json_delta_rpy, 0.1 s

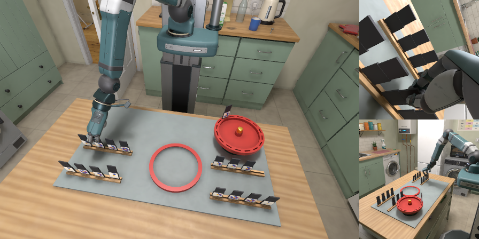R 614 -247 895, 1 -34 -94, 100 1 0, 2, tips 15 36 125, 22 53 126, 4 53 126. Base. Camera 1002 129 1479, -69 -7 -72, -15 99 5

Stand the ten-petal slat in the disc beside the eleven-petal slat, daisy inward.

{"arm": {"position": {"x": -1.1, "y": 0.8, "z": 7.9}, "grip": 0.01, "thumb": {"thumb_x": 0.0, "thumb_y": 4.1, "thumb_z": -0.7}, "index": {"index_x": 0.0, "index_y": -2.4, "index_z": -0.1}, "middle": {"middle_x": 0.0, "middle_y": -1.8, "middle_z": 0.2}}}
